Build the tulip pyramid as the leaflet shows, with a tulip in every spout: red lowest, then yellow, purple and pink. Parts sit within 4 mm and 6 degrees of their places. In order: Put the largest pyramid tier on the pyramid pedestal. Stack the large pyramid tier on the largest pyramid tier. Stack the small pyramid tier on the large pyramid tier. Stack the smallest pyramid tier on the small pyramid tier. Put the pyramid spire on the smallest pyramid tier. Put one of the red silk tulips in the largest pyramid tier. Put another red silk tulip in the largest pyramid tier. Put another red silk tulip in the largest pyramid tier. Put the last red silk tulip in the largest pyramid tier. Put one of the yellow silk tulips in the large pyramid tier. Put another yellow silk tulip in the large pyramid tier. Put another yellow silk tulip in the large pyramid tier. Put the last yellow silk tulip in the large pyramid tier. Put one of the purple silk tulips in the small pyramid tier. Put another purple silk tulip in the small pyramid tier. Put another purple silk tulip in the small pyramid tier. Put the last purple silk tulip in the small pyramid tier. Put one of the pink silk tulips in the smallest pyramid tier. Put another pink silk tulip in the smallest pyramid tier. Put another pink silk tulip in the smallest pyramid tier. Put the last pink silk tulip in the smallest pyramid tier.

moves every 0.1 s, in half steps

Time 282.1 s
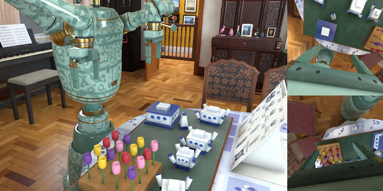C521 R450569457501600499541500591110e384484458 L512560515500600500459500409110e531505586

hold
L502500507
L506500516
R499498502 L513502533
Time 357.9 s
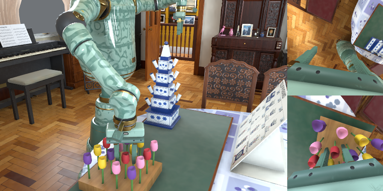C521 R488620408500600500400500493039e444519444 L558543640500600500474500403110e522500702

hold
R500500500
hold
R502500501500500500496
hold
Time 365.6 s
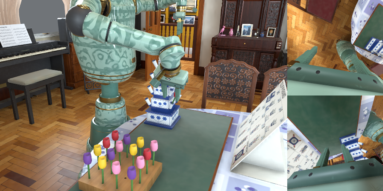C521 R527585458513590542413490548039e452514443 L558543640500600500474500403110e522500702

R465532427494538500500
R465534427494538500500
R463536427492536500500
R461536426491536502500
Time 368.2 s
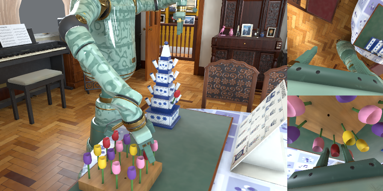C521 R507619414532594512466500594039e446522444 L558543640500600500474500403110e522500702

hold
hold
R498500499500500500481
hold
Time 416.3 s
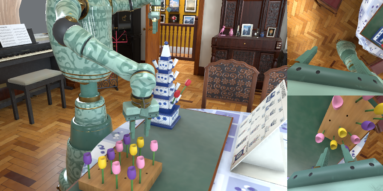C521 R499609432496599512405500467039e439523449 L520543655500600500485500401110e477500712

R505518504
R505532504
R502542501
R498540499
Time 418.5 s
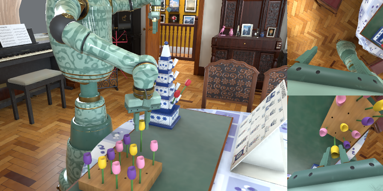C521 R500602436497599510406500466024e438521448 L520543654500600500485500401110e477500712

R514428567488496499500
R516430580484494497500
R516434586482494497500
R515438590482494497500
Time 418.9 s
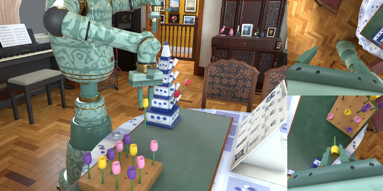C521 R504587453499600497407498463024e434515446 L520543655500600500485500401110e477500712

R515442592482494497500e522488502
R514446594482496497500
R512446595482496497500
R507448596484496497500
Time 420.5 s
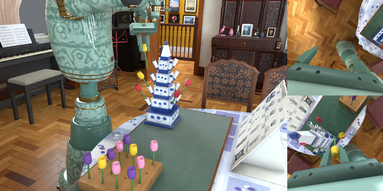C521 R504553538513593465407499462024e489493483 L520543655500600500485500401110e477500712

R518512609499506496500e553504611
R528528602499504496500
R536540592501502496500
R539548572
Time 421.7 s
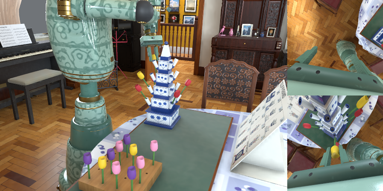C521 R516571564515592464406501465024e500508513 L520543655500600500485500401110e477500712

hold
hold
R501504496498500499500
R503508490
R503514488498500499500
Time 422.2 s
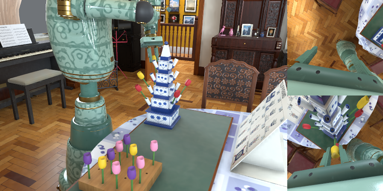C521 R517572563515592463406501465024e500509512 L520543655500600500485500401110e477500712

R503518488
R504524487
R505528485
R505528485
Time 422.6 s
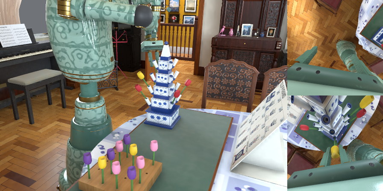C521 R518578560515591463406501465024e499513510 L520543655500600500485500401110e477500712

R505526485
R503520488
R502514492
hold
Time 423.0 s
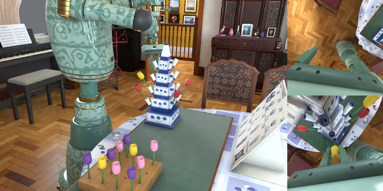C521 R519582558515592463406501465024e498517508 L520543655500600500485500401110e477500712

hold
hold
R499502498
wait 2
R501502498500500500515
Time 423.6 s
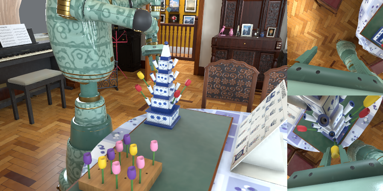C521 R519582558516591463406501465024e498517508 L520543655500600500485500401110e477500712

hold
hold
hold
hold
hold
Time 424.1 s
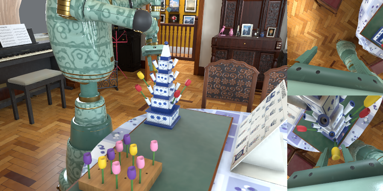C521 R519582557516591463406501465039e498517508 L520543655500600500485500401110e477500712

R497492503
R495482509
R492470519
R489464522
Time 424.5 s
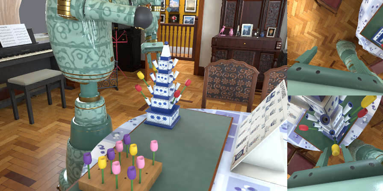C521 R518578560516591463406502465039e499514510 L520543655500600500485500401110e477500712

R487464515
R482466503e502476501
R472468481502504501500
R462468460504508499500
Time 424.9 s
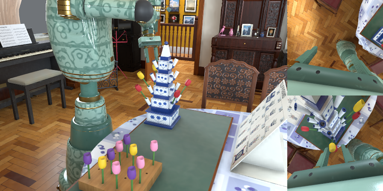C521 R513571559515592463406502466039e499508509 L520543655500600500485500401110e477500712

R454470436509514498500
R450472423515522500500
R450480414517526499500e457488390
R456488410515528498500e445502384
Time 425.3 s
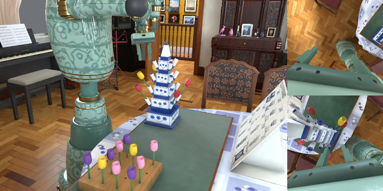C521 R503566543512595472402507481039e494503490 L520543655500600500485500401110e477500712

R461498405515530498500
R467508405515530498500
R474518405514530496500
R482526405512530495500
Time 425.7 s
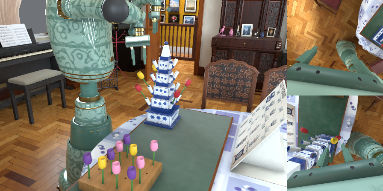C521 R497568523510598481401511504039e476506466 L520543655500600500485500401110e477500712

R490536407512532495500
R497544412512530495500
R503550420510530493500
R506556429509530490500
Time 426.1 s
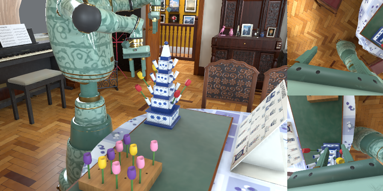C521 R497578505510599487405513527039e455513452 L520543654500600500485500401110e477500712

R508556446507526492500
R507554460506520493500
R510546474504514493500
R509538484504510495500
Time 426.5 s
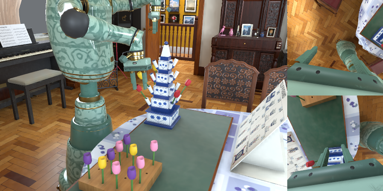C521 R499589497514599490410517540039e446516449 L520543655500600500485500401110e477500712

R505524491
R502516494
R501508498
R500504500
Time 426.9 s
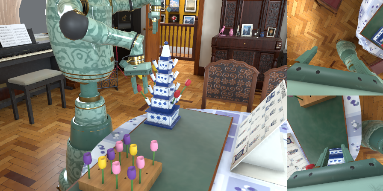C521 R500592496514599490410517541039e445518449 L520543655500600500485500401110e477500712

R500502500
R500500500
hold
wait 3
B504498500
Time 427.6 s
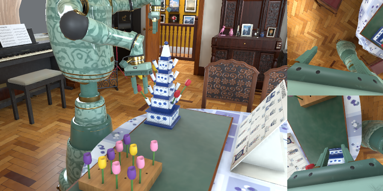C521 R500592496514599490410517541039e445518449 L520543655500600500485500401110e477500712

B511494499
B518490498
B522488498
B523488498
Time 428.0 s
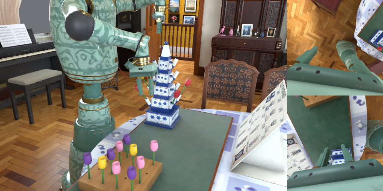C521 R507592490514599490411517541039e451518445 L528543648500600500485500401110e483500707

B521489499
B516491499
B508495499
hold
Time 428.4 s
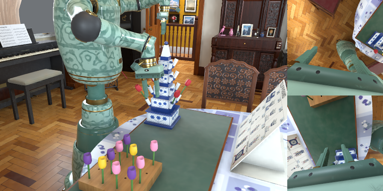C521 R511593486514599490411516542039e456518440 L533543644500600500484500401110e490500702

hold
hold
hold
hold
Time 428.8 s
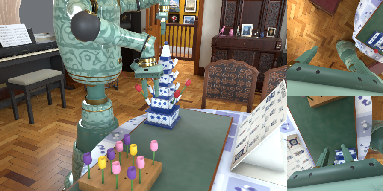C521 R511592486514599490411517542039e456518440 L533543644500600500484500401110e490500702

hold
hold
hold
hold
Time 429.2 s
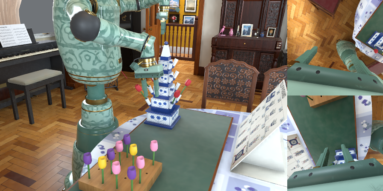C521 R511592486514599490411517542039e456518440 L533543645500600500484500401110e490500702

R496502491
R494504479501502498500
R489508459503508497500
R484510441507516496500
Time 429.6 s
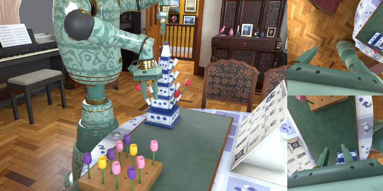C521 R509594480515598491413517545039e452517438 L533543645500600500484500401110e490500702

R478512425510524495500
R475510415513528491500
R473506413515530490500
R472500411515532490500
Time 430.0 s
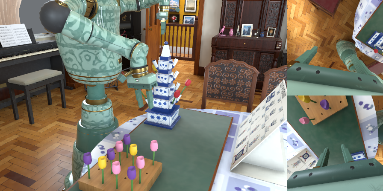C521 R504596462519598498425516564039e436511436 L533543645500600500484500401110e490500702

R472496411515534492500
R474496411517534492500
R476504412517532492500
R478510410517530492500
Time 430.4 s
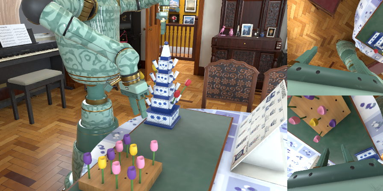C521 R499596443525597505443511582039e424505436 L533543645500600500484500401110e490500702

R482518411517530492500
R485524416517530492500
R487528425516526494500
R489530436512522495500
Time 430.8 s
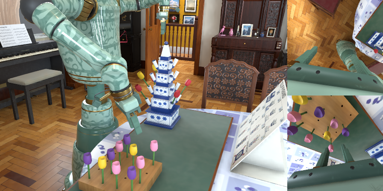C521 R496601426531594511461502592039e423505436 L533543645500600500484500401110e490500702

R493532454507514498500
R494532469504508499500
R496526484
R497518495
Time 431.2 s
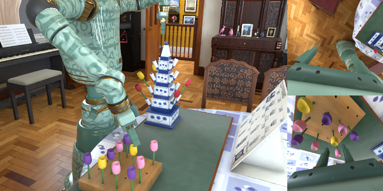C521 R495608420532594512466499594039e427508436 L533543644500600500484500401110e490500702

R498510499
R500504500
R500502500
hold
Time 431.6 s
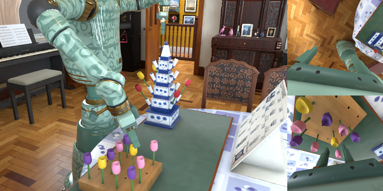C521 R495609420532594512466500594039e428509436 L533543645500600500484500401110e490500702

hold
hold
R499506502498500499500
R501518504
R501532504498500499500
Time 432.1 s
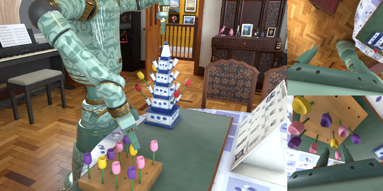C521 R495611421532594511466501594039e428510436 L533543645500600500484500401110e490500702

R500542500
R500538500
R500528500
hold
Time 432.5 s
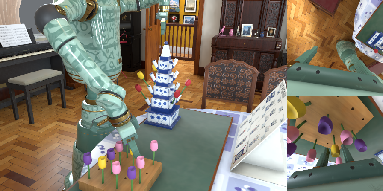C521 R495619421532594511466501594039e432514436 L533543644500600500484500401110e490500702

hold
R498500499
R500500500500500500481
R500500500
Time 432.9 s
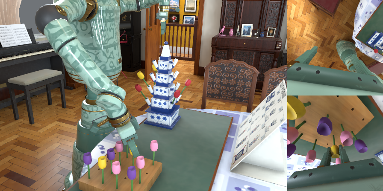C521 R495619421532594511466501594024e432514436 L533543645500600500484500401110e490500702

hold
R500500500
R500500500500500500495
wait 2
R500490500
R500478500
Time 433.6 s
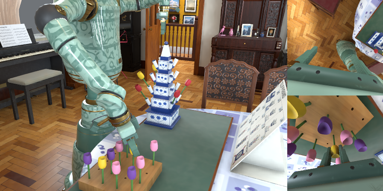C521 R495617420532594511466501594024e432514436 L533543644500600500484500401110e490500702

R500456500
R501438502
R507424510
R517422522
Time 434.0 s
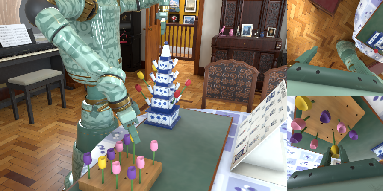C521 R496604422532594510466501594024e426508436 L533543645500600500484500401110e490500702

R532424539499498502500
R544428555499496504500
R554436566495496509500
R558446571495496511500
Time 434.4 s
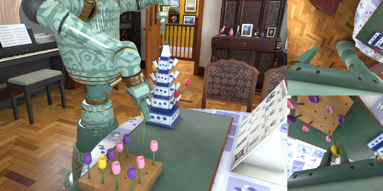C521 R506590434528596509464502593024e425505436 L533543645500600500484500401110e490500702

R559454576494494513500
R560458578494494513500
R560460578494494515500e575516499
R560460580495494515500
